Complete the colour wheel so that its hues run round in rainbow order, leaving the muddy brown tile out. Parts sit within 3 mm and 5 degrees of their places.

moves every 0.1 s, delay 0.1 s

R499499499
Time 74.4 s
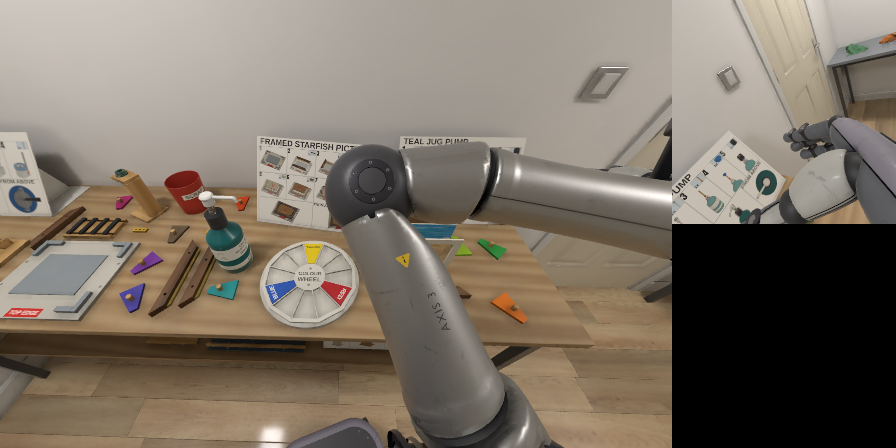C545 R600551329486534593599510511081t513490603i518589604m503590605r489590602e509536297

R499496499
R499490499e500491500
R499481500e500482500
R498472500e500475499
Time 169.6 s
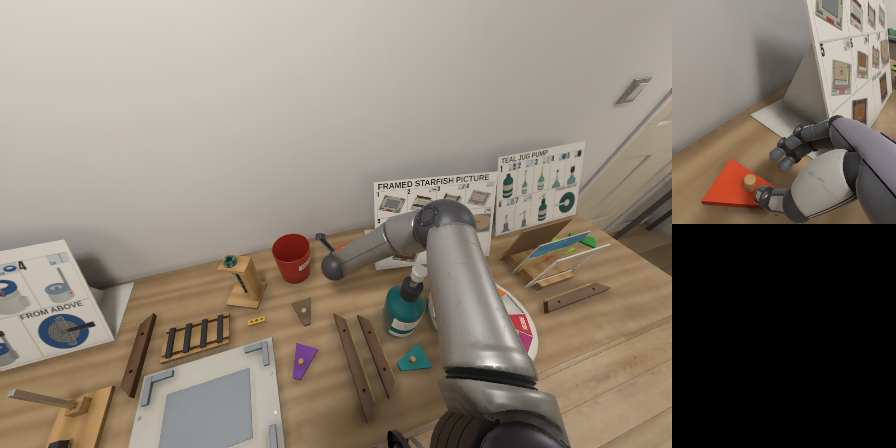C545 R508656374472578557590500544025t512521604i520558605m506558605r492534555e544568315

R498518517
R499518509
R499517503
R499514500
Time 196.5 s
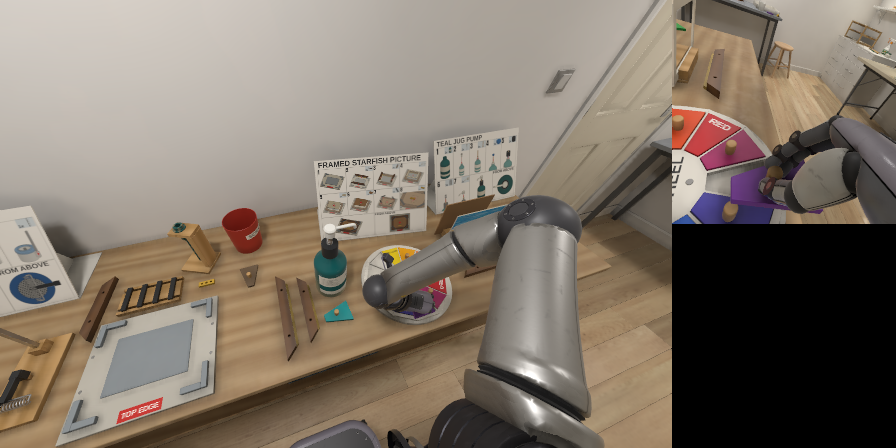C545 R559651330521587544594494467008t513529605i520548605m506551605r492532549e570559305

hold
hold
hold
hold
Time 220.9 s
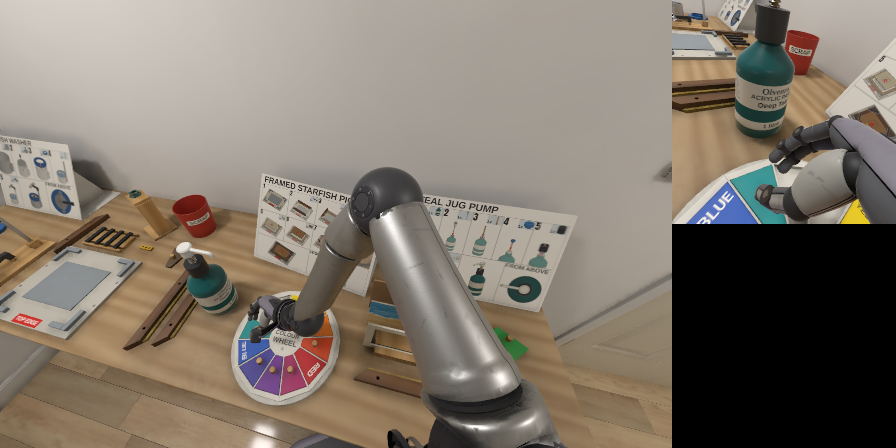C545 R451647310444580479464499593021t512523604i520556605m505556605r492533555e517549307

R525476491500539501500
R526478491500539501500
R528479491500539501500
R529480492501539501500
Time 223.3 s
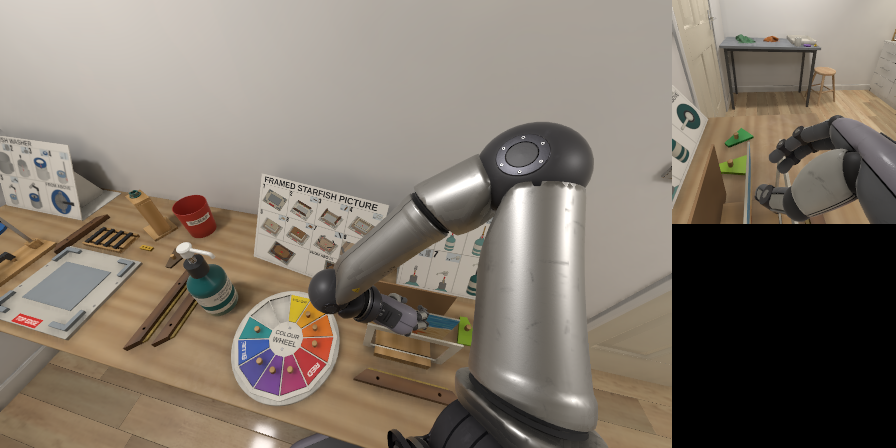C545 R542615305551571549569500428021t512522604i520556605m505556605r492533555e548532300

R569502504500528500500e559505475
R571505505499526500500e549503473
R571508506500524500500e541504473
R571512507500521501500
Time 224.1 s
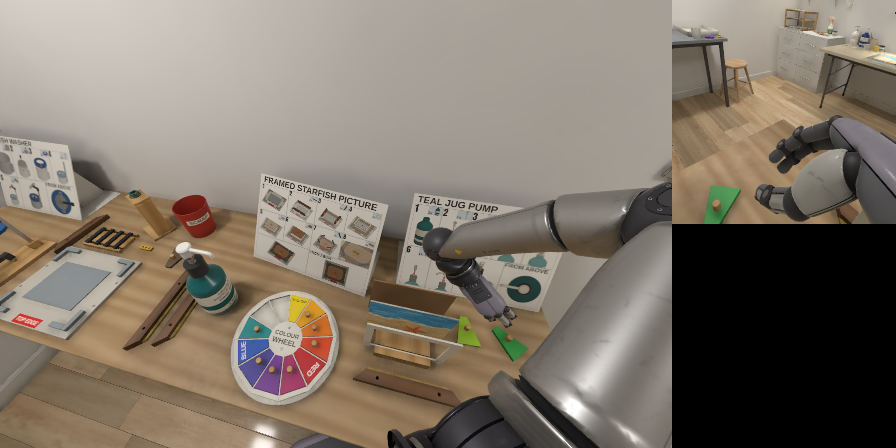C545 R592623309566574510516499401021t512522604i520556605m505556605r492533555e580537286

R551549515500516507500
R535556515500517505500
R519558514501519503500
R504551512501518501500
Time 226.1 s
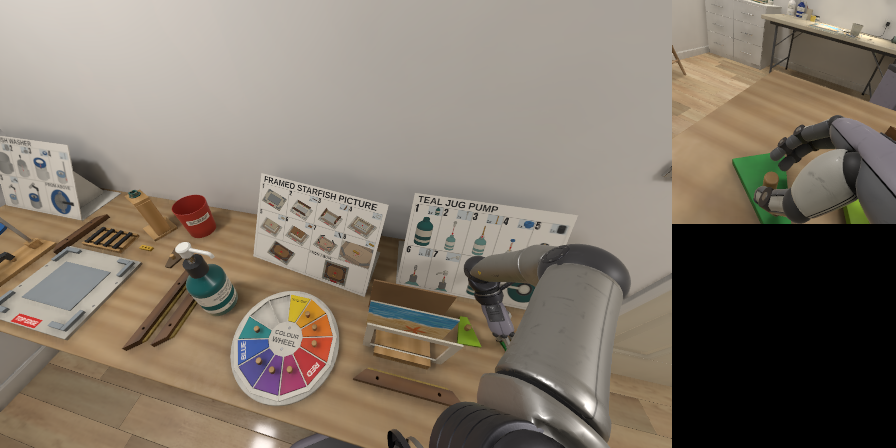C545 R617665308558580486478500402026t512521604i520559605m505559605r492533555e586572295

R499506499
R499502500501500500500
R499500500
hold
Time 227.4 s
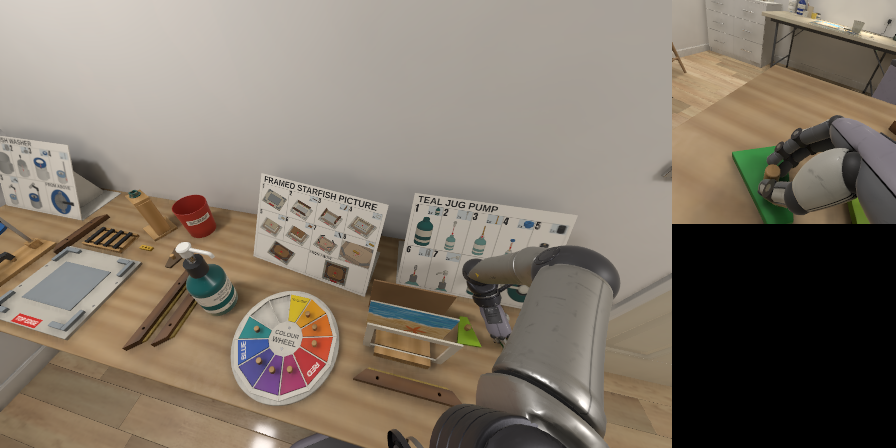C545 R617667308558580487478500402011t512528605i520551605m506551605r492533555e586574296

Ri500496500m500499500
Rt501504499i500499500m500499499
Rt501511497i500499499m499498498r500501498
Rt501512497i499499499r500500497
Rt501510497i499498499m500496499
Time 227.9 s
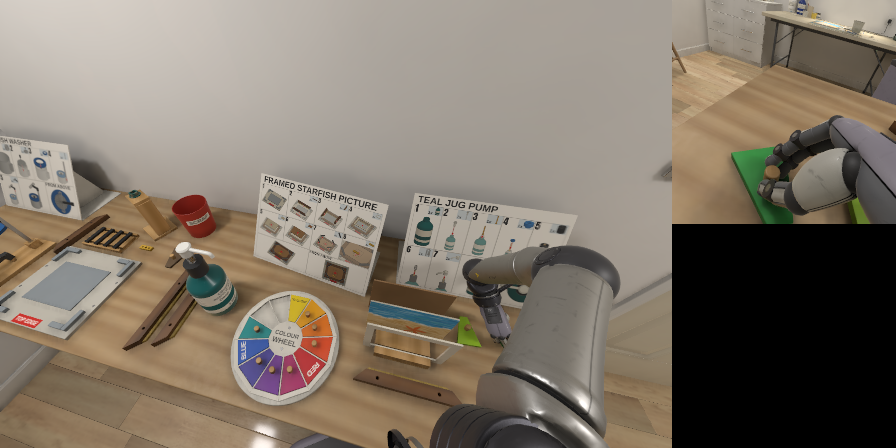C545 R617667308558580487478500402009t512528605i520550605m505550605r492534555e586574296

Ri499497499r500500498
Rt501508498m500496499r500500498
Rr500500498
hold
Rr500500498
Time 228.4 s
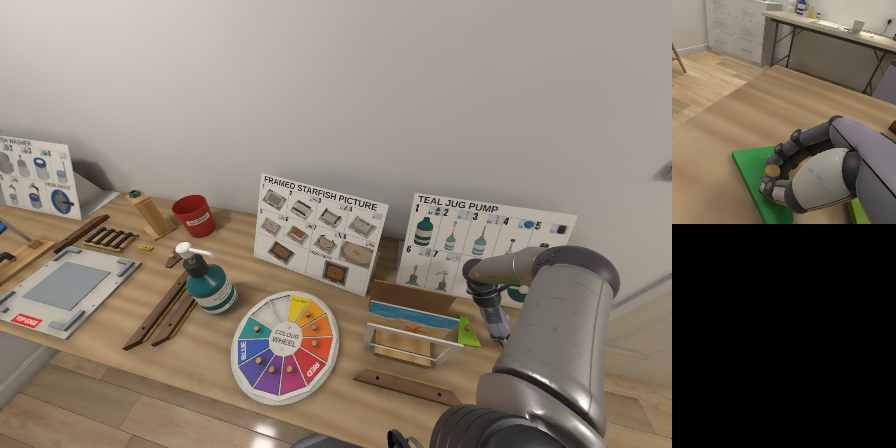C545 R617667308558580487478500402008t513529605i520550605m505549605r492534551e586574296

Rm500498499r500499499
hold
Rr500498499
hold
hold
Rm500498500
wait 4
R500491499
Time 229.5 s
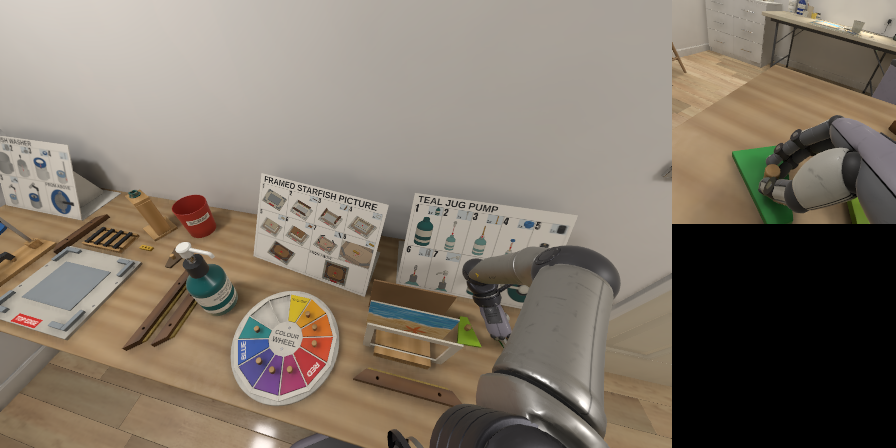C545 R617667308558580487478500402008t513529605i520550605m506550605r492532549e586574296

R499482500500499500500
R495469505500497500500
R490459510500495500500
R483448516500492501500
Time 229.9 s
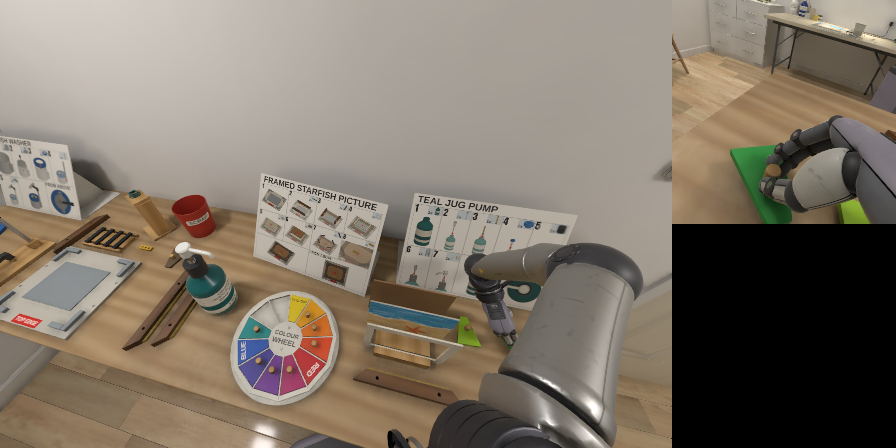C545 R616660309558580488480500402008t513530605i520550605m506550606r492532549e587570294

R477440520500490501500
R470437521499488500500
R464437521499486499500
R456441519499485496500
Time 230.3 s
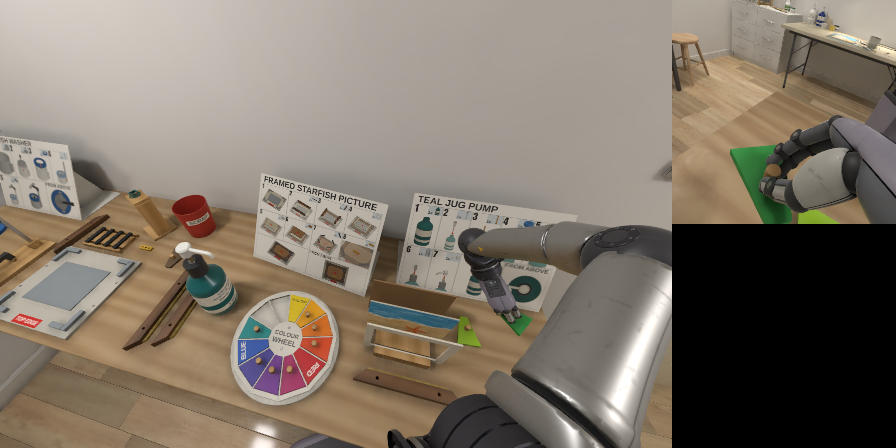C545 R608640317558581496493500400008t513530605i520551605m506550606r492532549e588557290

R451445517499483494500
R445451515499482494500
R441457513500480494500
R438463510500478495500
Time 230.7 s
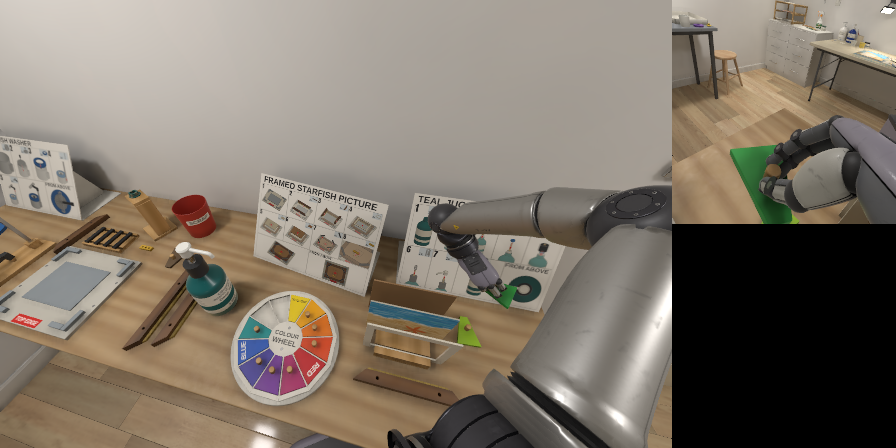C545 R591621323563577509514500401008t513530605i520551605m506550606r492532549e581544291

R435469508500476497500
R434475505500474498500
R434480503500473499500
R434485502499471499500
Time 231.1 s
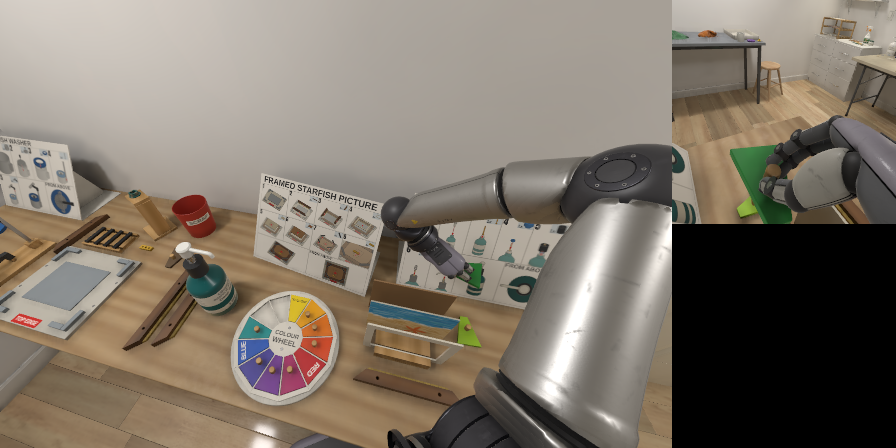C545 R568610327560575528543499410008t513530605i520551605m506550606r492532549e568534293

R435488500499470500500
R436492499499469500500
R437495498499468501500
R439499497498467501500
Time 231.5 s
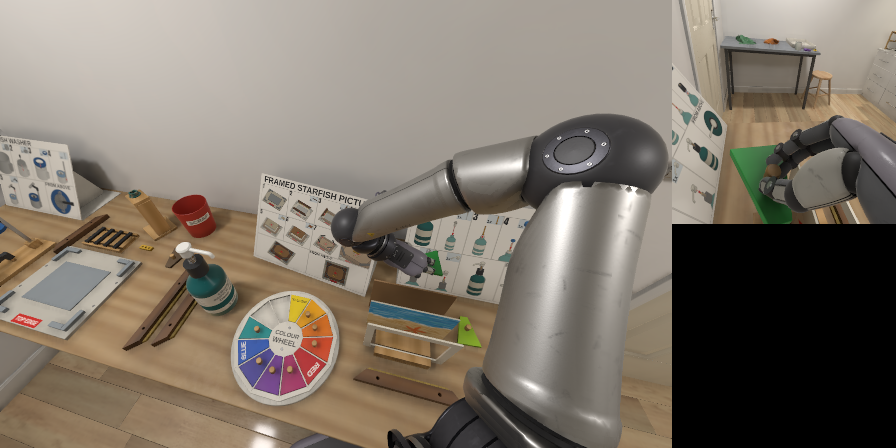C545 R544606328547574548573497432008t513530605i520551605m506550606r492532549e555529295

R441501496497467501500
R444504495497466500500
R445506495497465500500
R447507495497465500500
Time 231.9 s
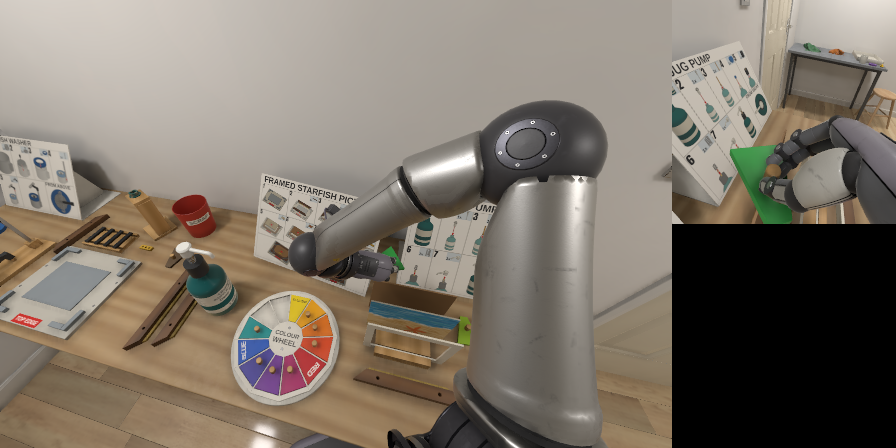C545 R523607327524576560594496468008t513530605i520551605m506550606r492532549e543526296

R449509495497465500500m500498499
R451511495497464500500
R453512495497464499500
R454513495497464499500m500498500
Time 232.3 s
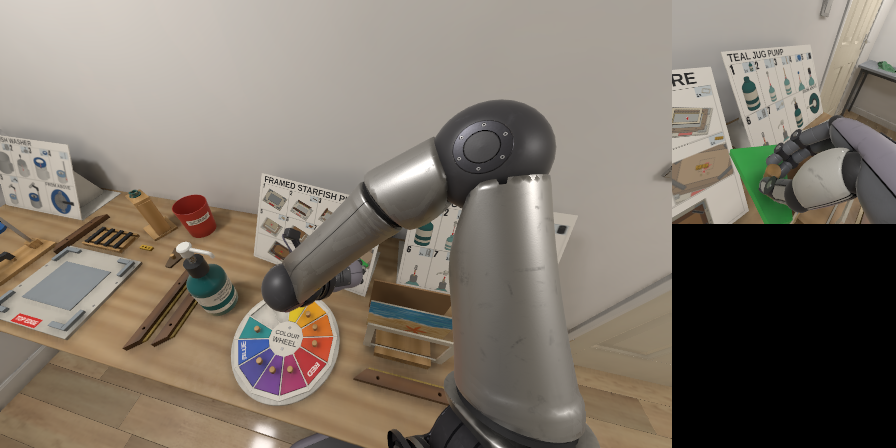C545 R504611326497579562599495511008t513530605i520551605m506551606r492532549e533526296

R456515495498463499500
R457517495498463498500
R459519495498463498500
R461520496498463498500
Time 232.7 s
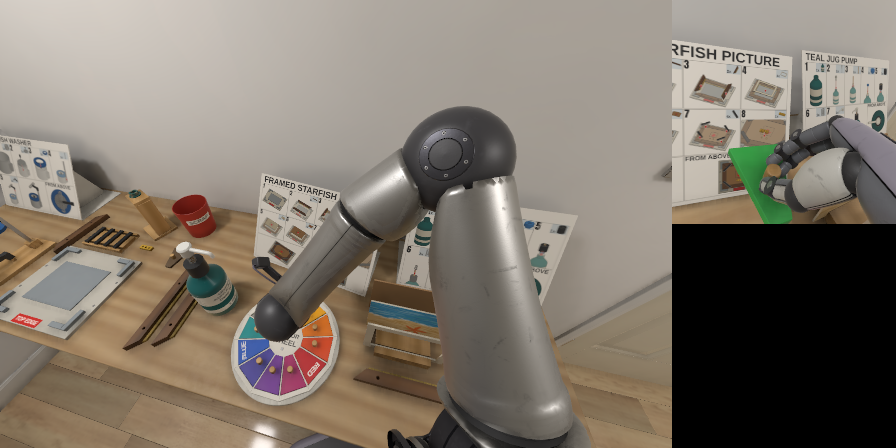C545 R488617324473581552584494553008t513530604i520551605m506551606r492532549e527528296

R462522496498463498500
R463524496499463497500
R464528496499463497500
R466531497500463497500
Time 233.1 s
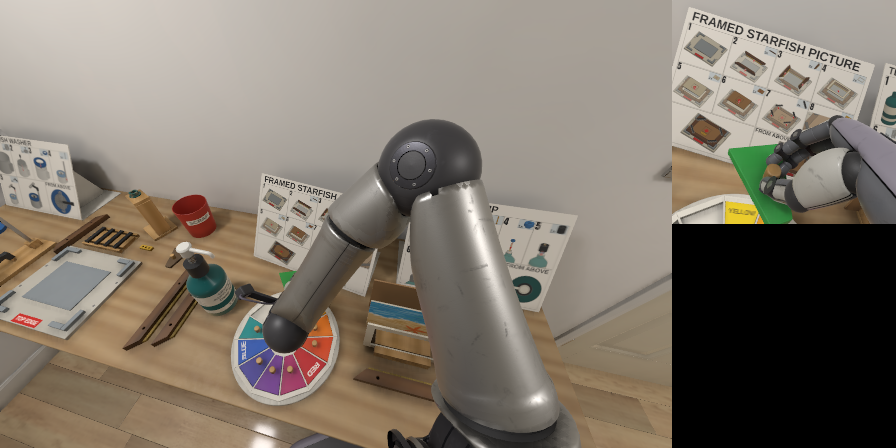C545 R473625322456583534552493585008t513530604i520551605m506551606r492532549e522531298

R468535497500464498500e493526517
R470540498501465501500
R473544499501468505500
R481542500501475506500
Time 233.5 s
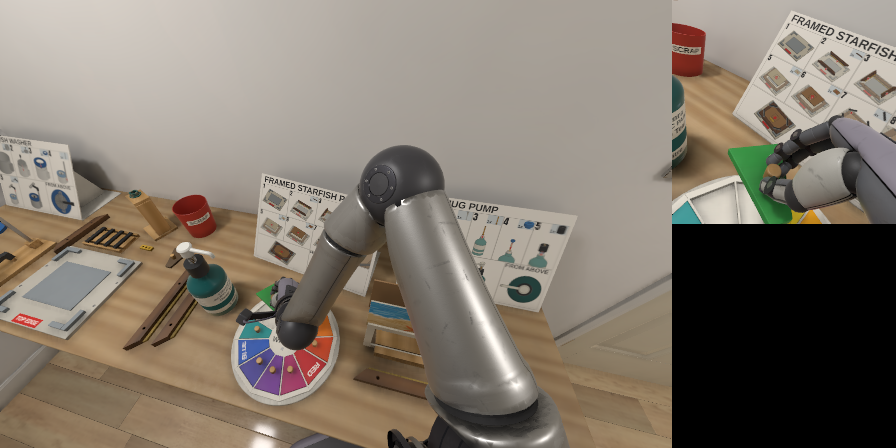C545 R461638320447584512510492599008t512530604i520551605m506551606r492532549e519540303

R488536500501483506500
R494522500500491504500
R498510500500496502500
hold
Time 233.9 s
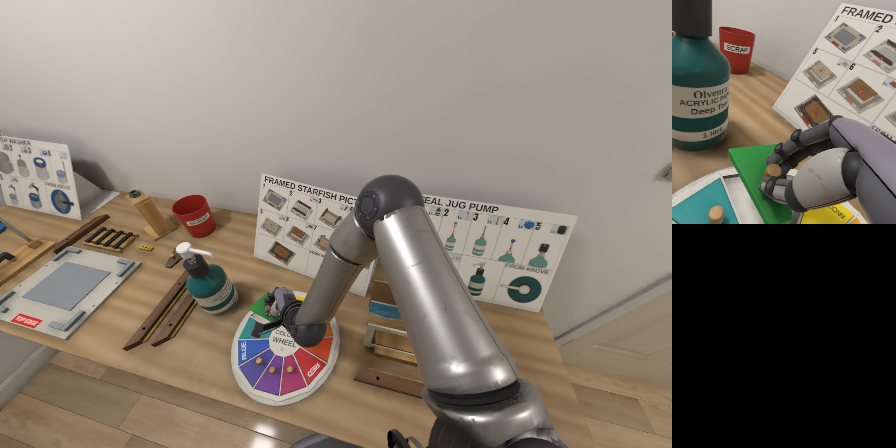C545 R457650319440580501490491599008t512530604i520551605m506551606r492532549e519553309

R500500500
hold
R499500501
R494503502501503498500
R489507504503506496500
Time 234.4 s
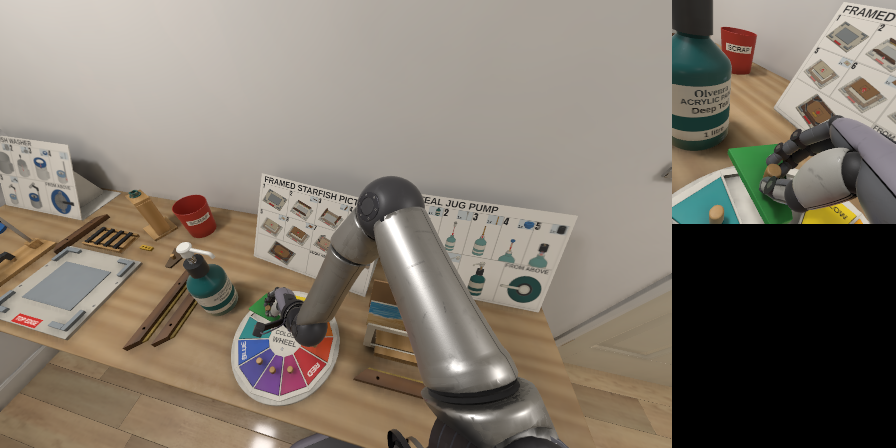C545 R456650320440580501490491599008t512530604i520551605m506551606r492532549e519554310

R486511504503507494500
R487514504503506494500
R491516503502504496500
R495517502
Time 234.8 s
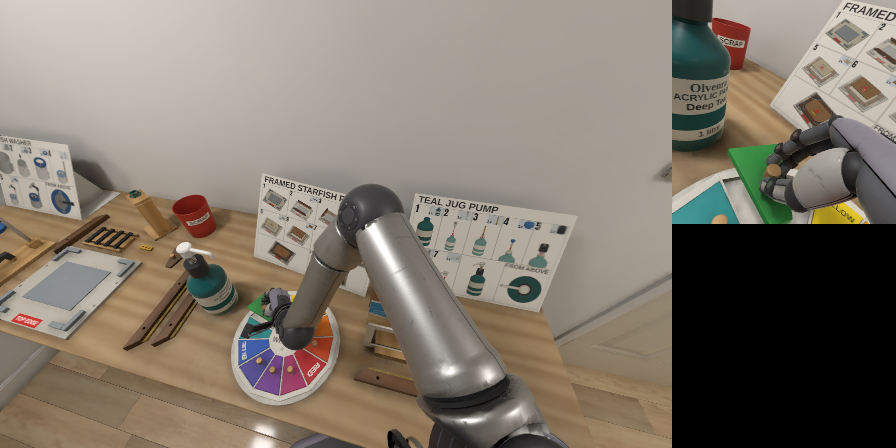C545 R453654322445583507496489599008t512530604i520551605m506551606r492532549e512557308

R499515501
R500513500
R500511499
R500510499501501500500
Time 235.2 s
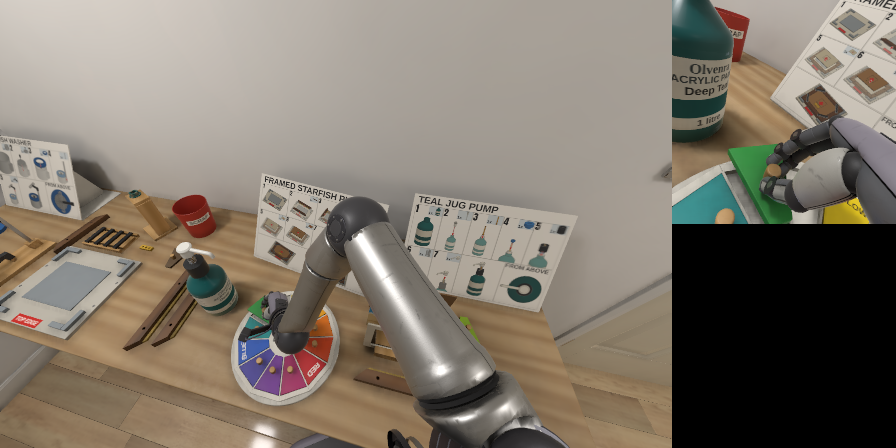C545 R452659322446584509498488599008t512530604i520551605m506551606r492532549e509562308

R501507498
R502505497
R503503496
R503501496499500499500
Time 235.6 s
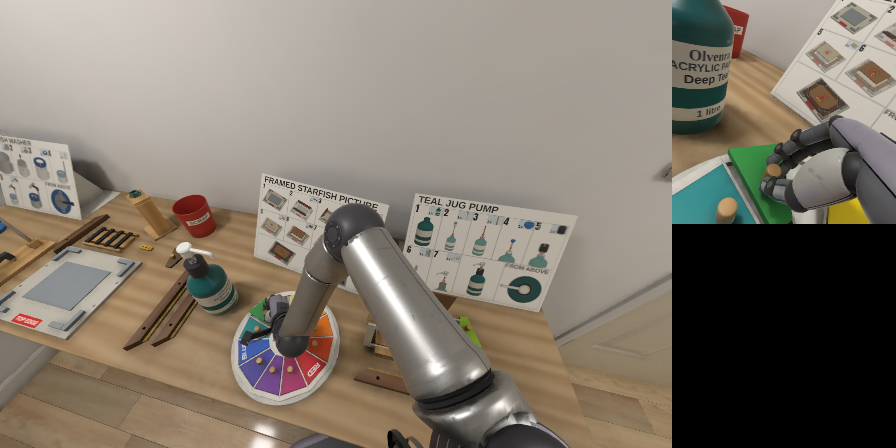C545 R452663322446584510499487599008t512530604i520551605m506551606r492532549e508565308

R503501497
R502501498498500498500
R500501499497500496500
R499502500495500495500
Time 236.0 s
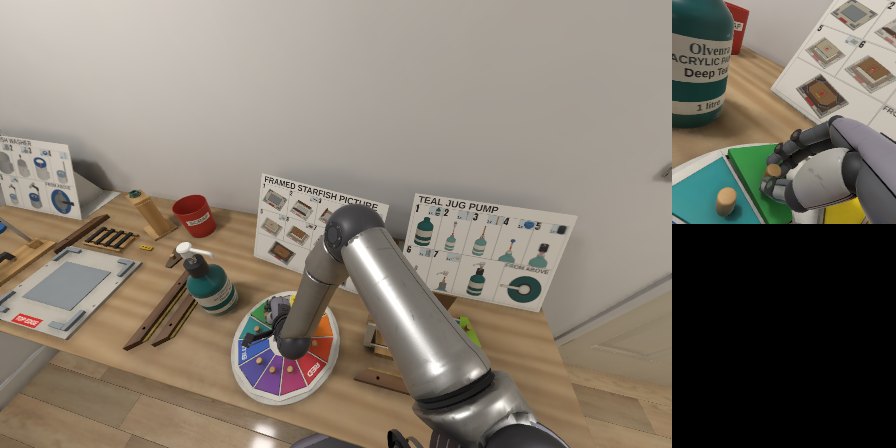C545 R453663321447585509499489599008t512530604i520551605m506551606r492532549e508565309

R498502501495499495500
R498502501495499496500
R498501501497500497500
hold
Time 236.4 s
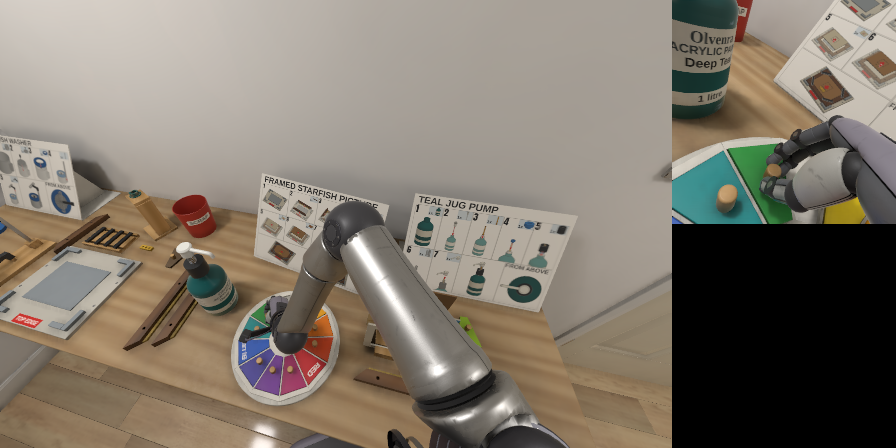C545 R453664321452588504497494600008t512530604i520551605m506551606r492532549e508563308

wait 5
R500501500
hold
hold
Rt501505498i499497499
Rt500502500i500499500m500499500
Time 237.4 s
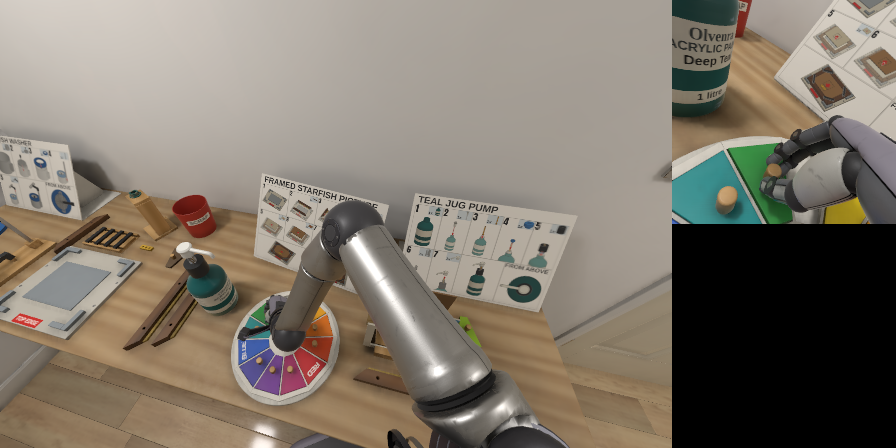C545 R453665322453588503498496600010t512529605i520551605m506551606r492532549e507562308

Rt500499500i500501500m500501500
Rt500498500i500502500m500503500
Rt500497500i500504500m500504500
Rt500496500i500505500m500505500
Rt500495500m500507500r500501503
Ri500502500r500501505
Rm499504500r500502505
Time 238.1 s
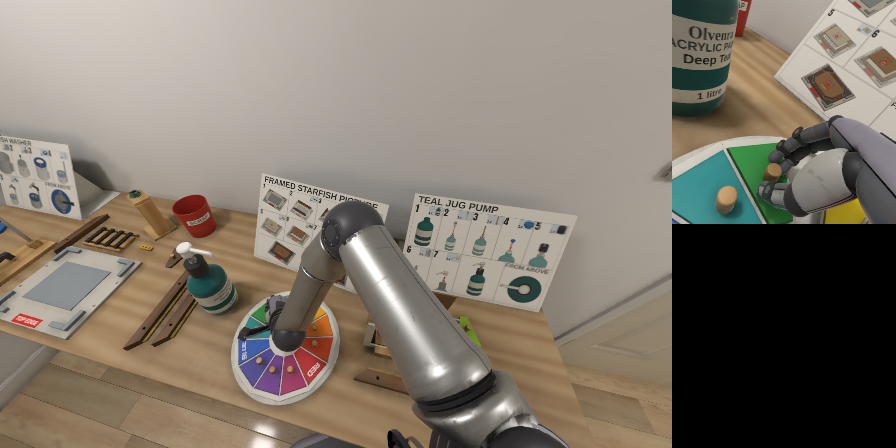C545 R453665322454589503498496600018t512525605i520556605m506555606r492532549e507563308

hold
R500498499r500501502
R500491499500500499500
R500481500m500499500
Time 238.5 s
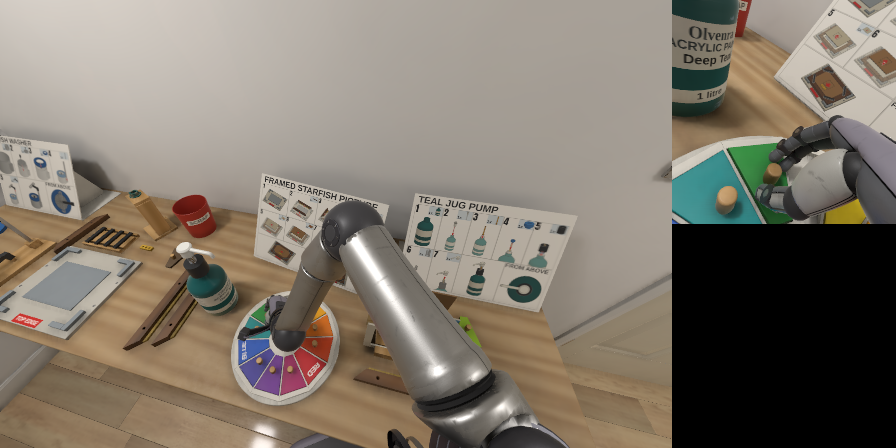C545 R453665322454589503498496600022t512523605i520557605m505558605r492533554e507563308

R501467501500500499500m500498500
R504455504500500499500
R511443510
R518436517
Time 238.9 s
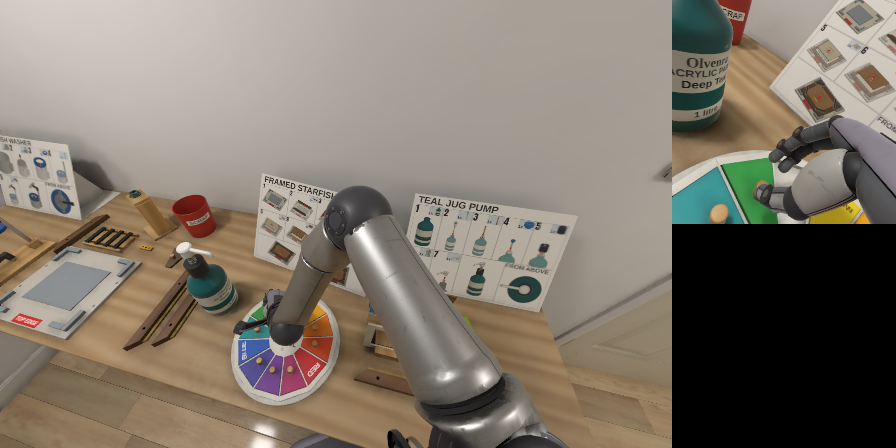C545 R453655322455589503498496600021t512523605i520557605m505557605r492534555e509553306

R528436525500501502500
R536441532499502506500
R543450539499502509500
R547457543499502510500
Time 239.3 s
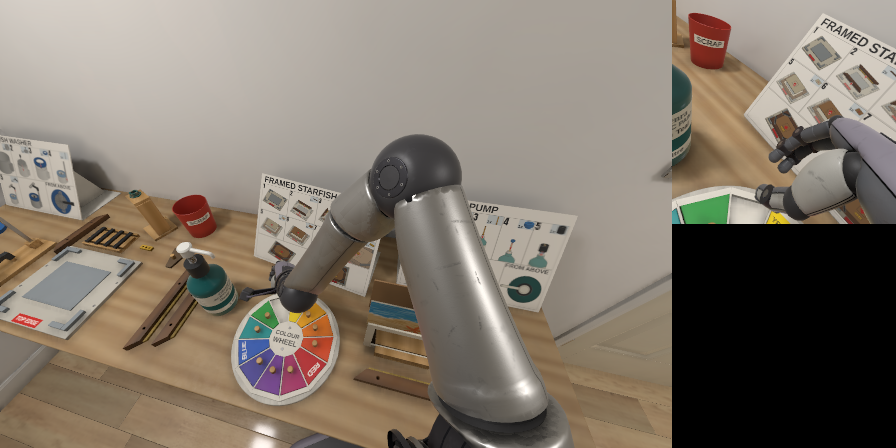C545 R462633331453588503499496600021t512523605i520557605m505557605r492534555e524534301

R549465546499502510500
R549471545499503510500
R542480538499503509500
R532487529500503508500
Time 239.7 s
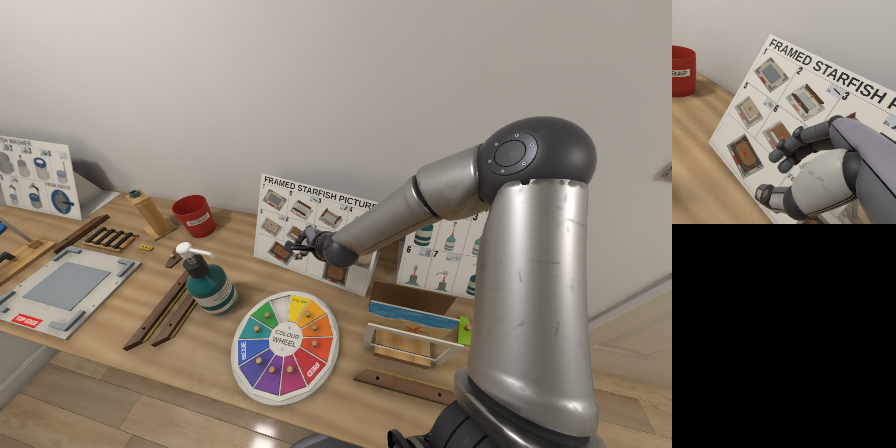C545 R478619347442581503502497600021t512523605i520557605m505557605r492534555e549531299

R518494517500503505500
R507497507
hold
hold
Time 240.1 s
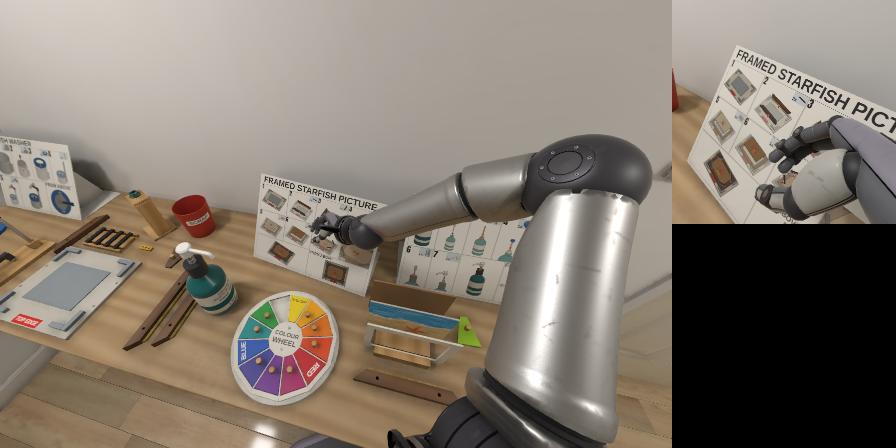C545 R487616354436577505506498600021t512523605i520557605m505557605r492534555e560534298

hold
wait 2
R498499499
hold
hold
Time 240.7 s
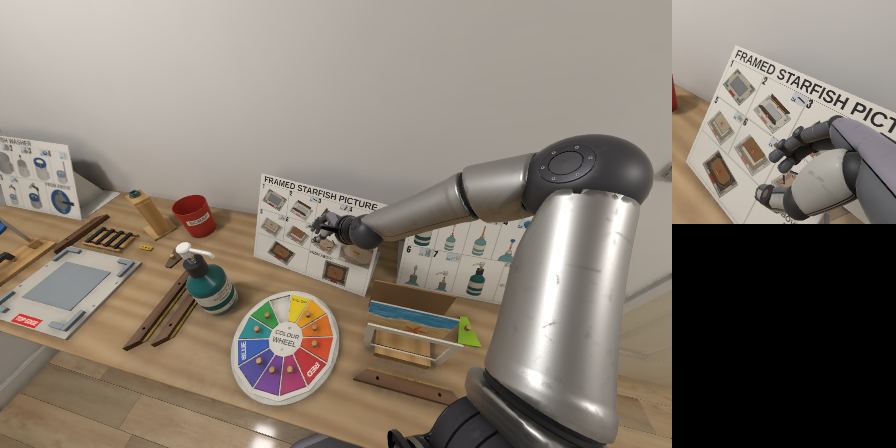C545 R487616355436577505506498600021t512523605i520557605m505557605r492534555e560534298

R499499499
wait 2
B499500497
B497501487
B494502472
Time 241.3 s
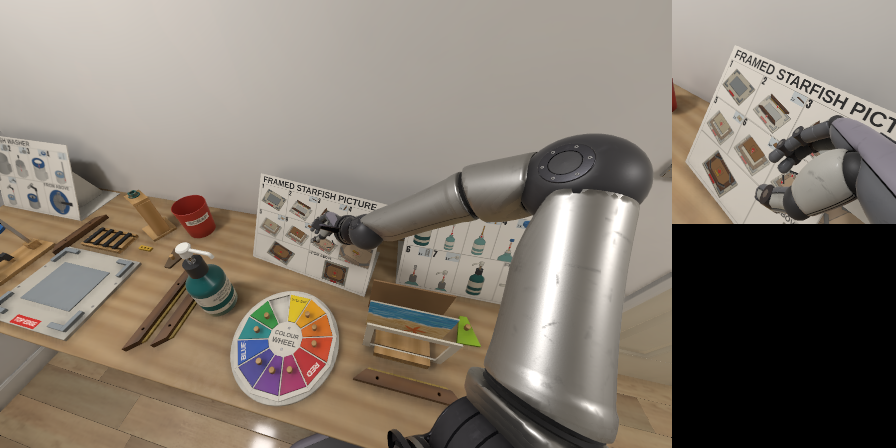C545 R487616354436577505506498600021t512523605i520557605m505557605r492534555e560534298

B490504458
B488505447
B486505438
B484505431
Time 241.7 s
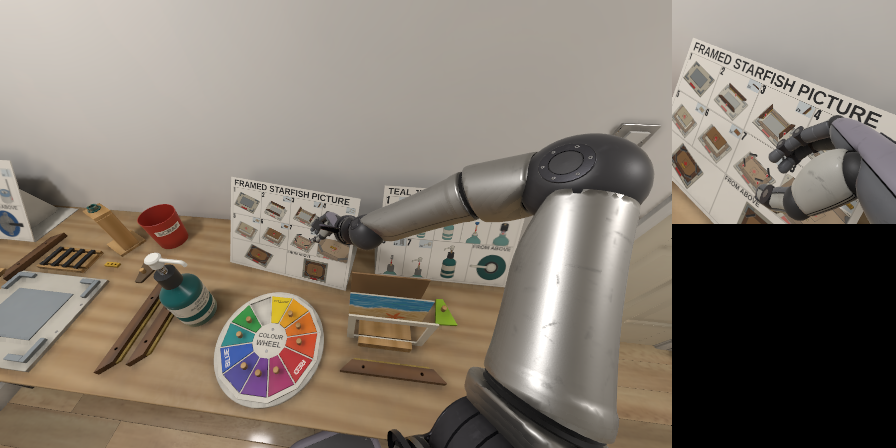C545 R487616354436577505506498600021t512523605i520557605m505557605r492534555e558534300

B483506427
B483507427
B484506430
B486505436
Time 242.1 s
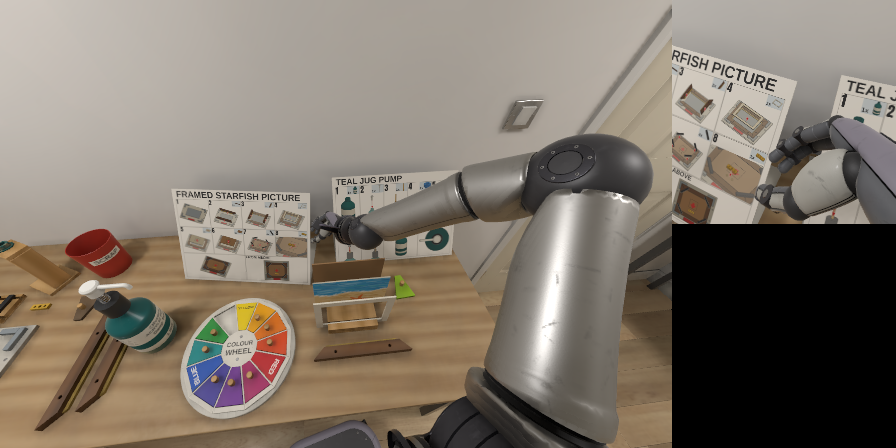C545 R487616355436577505506498600021t512523605i520557605m505557605r492534555e557534300

B488505444
B490504455
B493502469
B496501483
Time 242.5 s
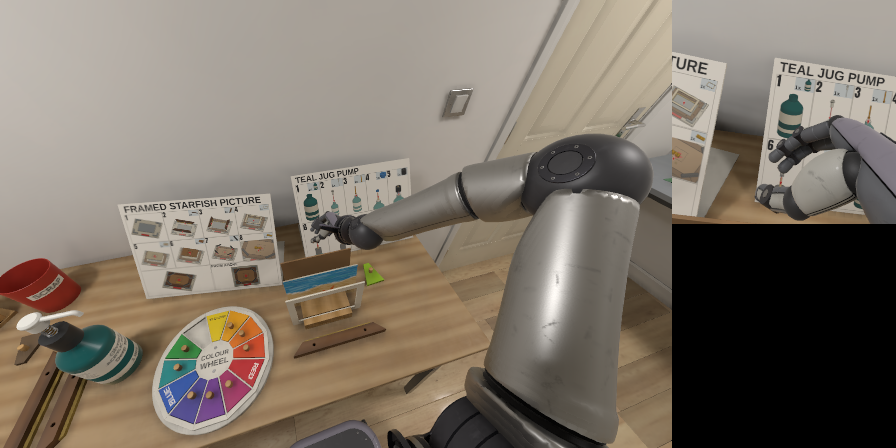C545 R487616355436577505506498600021t512523605i520557605m505557605r492534555e559534299

hold
hold
hold
hold
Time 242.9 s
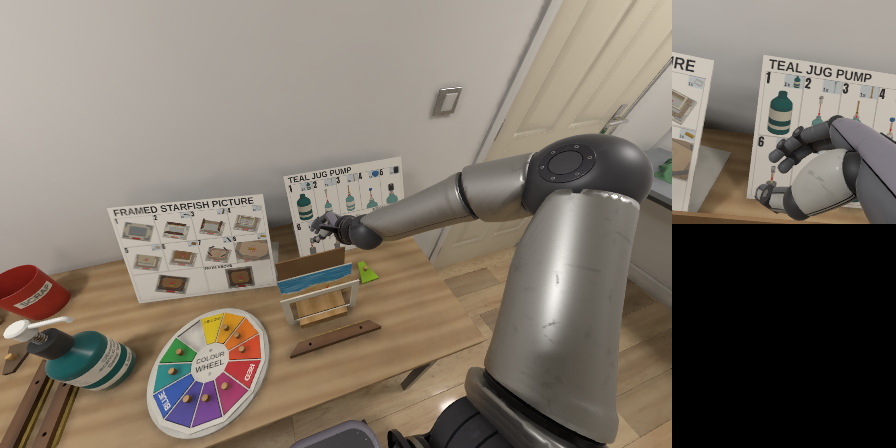C545 R487616354436577505506498600021t512523605i520557605m505557605r492534555e560534297

hold
R504502509500500501500
R511507520500500502500
R523514536500501501500
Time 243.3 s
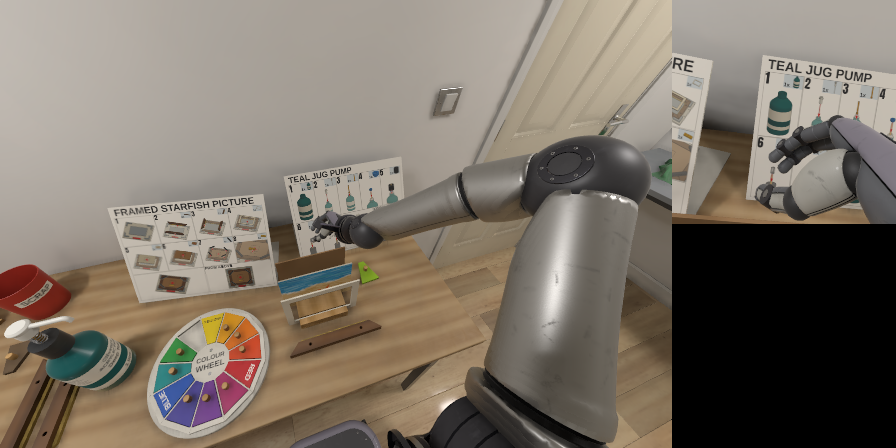C545 R488616357436577505506498600021t512523605i520557605m505557605r492534555e560535298

R534520547500501498500
R545525548499502496500
R551528540499502495500
R557531522499502494500
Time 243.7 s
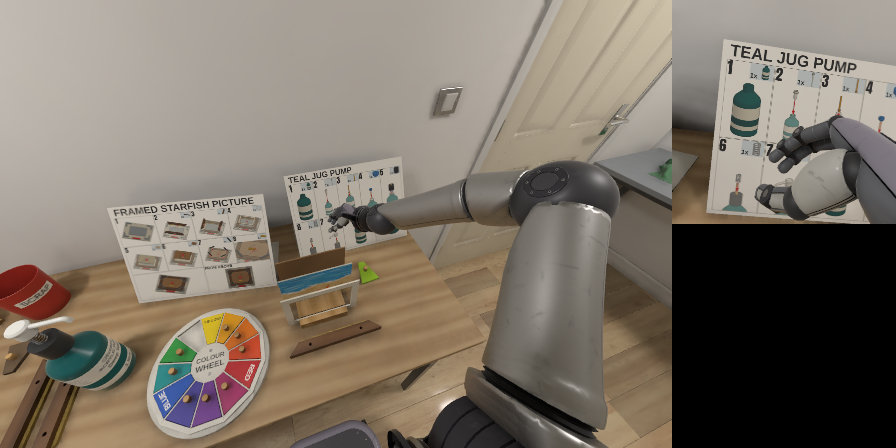C545 R500624372437578505507499600021t512523605i520557605m505557605r492534555e564543302

R560534503499502494500
R559535482500502495500
R556536466500501497500
R549537455500501499500
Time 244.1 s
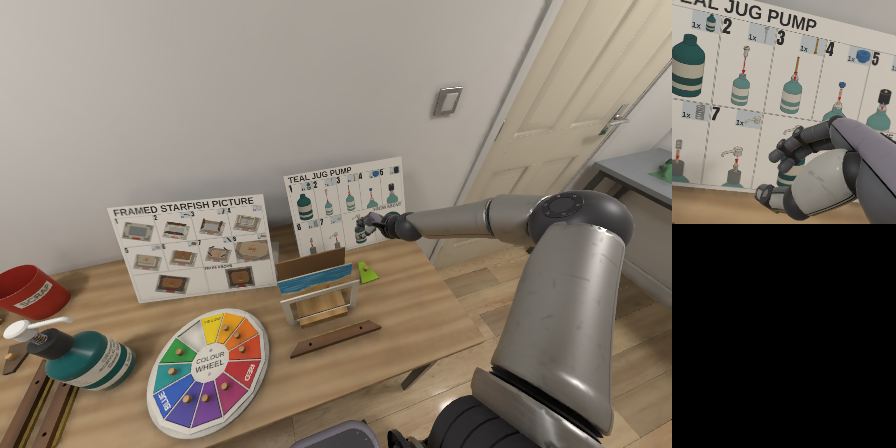C545 R521636372443582506509500600021t512523605i520557605m505557605r492534555e575552300

R541539453
R526539464500501502500
R513536479
R505524491
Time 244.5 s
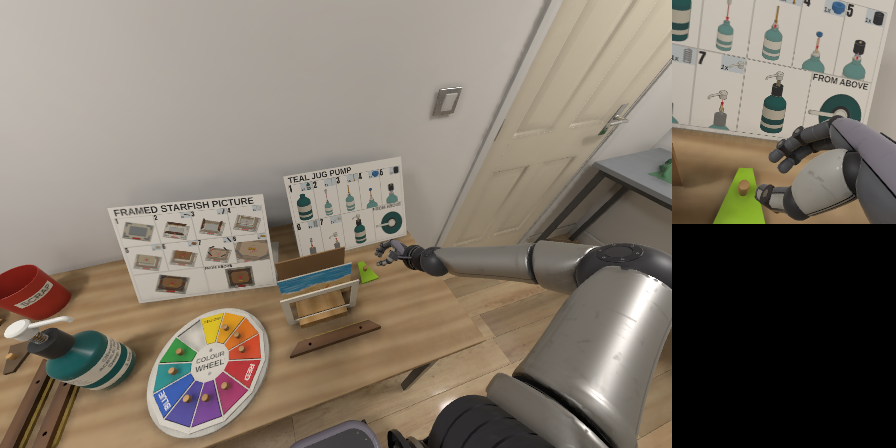C545 R535650359442581506510499599021t512523605i520557605m505557605r492534555e591564289

hold
hold
hold
hold
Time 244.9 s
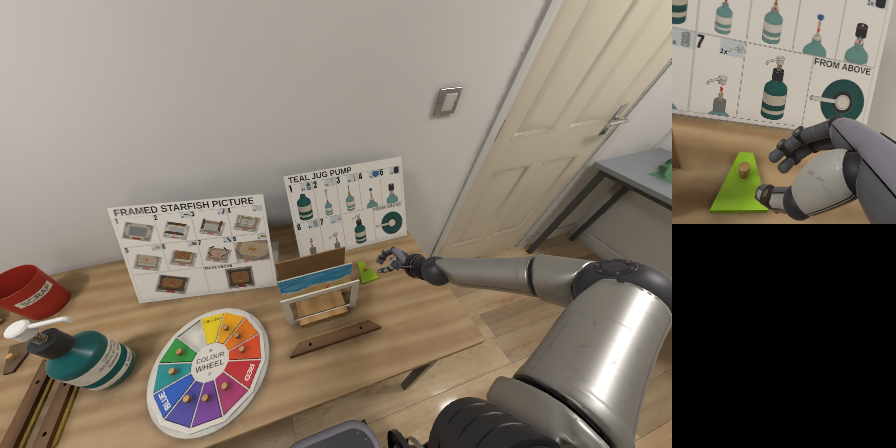C545 R536654357442581507511500599021t512523605i520557605m505557605r492534555e593570287

R491503506t500497500i500502500m500502500
R482507513
R476512516499500500500
R476515516
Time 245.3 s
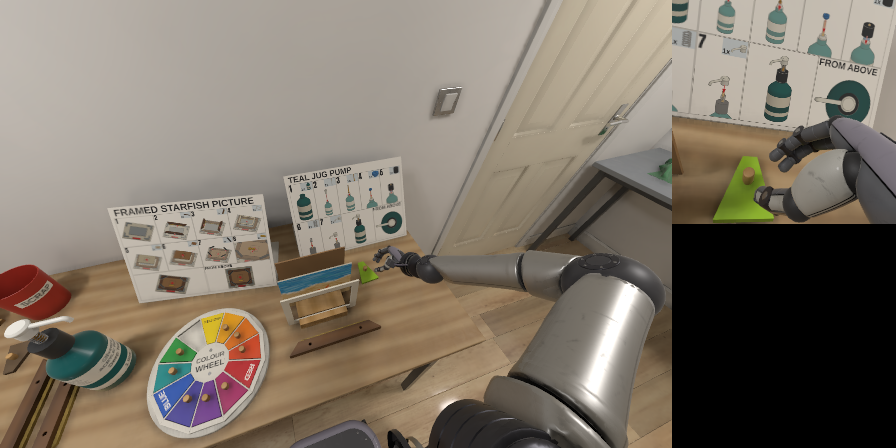C545 R532656360442581506511500599025t512520605i520558605m505558605r492534555e591571290

R482518511
R488519507
R495518503
R498515501
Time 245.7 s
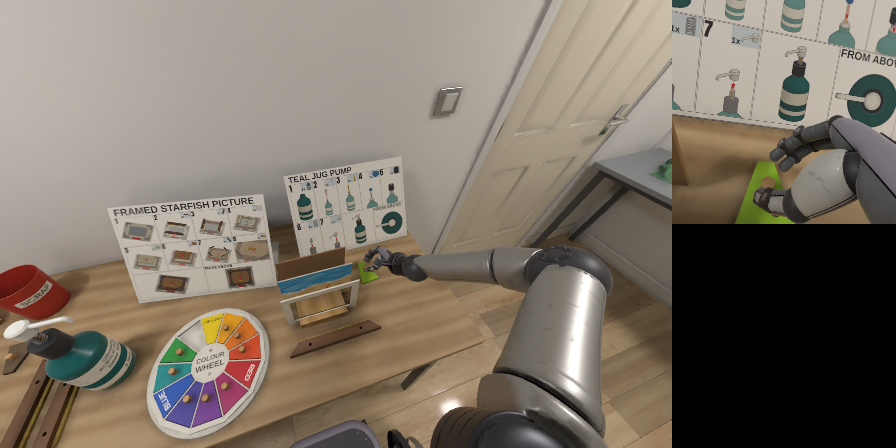C545 R526663364442581506510501599026t512520605i520558605m505559605r492534555e585575297

R499513499
R499510499
R499506499
hold
